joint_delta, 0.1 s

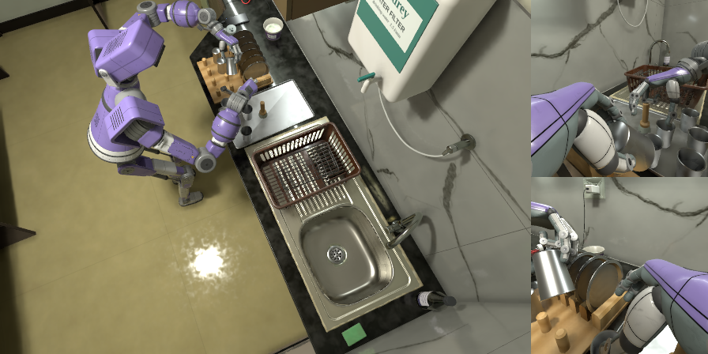R joints 57 26 -22 107 57 -70 26, 540 -45 997, -4 57 -82, 94 31 17, 68, tips 15 5 125, 24 88 126, 6 88 125, -10 41 66. L joints 91 54 -66 95 115 -47 -4, 530 95 1045, -20 -57 -80, -78 59 -22, 40, tips 15 -17 124, 24 -72 125, 6 -73 125, -10 -43 56. Torso joints 449. Base. Camera 288 -969 2293, 12 33 -94, 92 -39 -2

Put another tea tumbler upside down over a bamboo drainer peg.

R538501454502463464483499t500499500i500500500m500500500r500500500 L522505486520451465477485t501485497i499507499m500507499r500500500 B500500500
